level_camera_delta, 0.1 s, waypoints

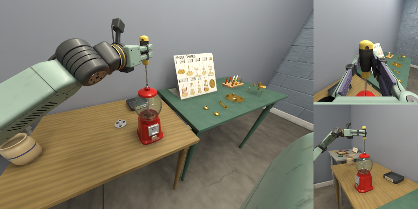R -48 49 452, 41 0 91, 91 0 -41, 31. Base. Camera 521, 0 55 84, 100 0 0

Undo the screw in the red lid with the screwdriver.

R501503500497471501488 B500500500
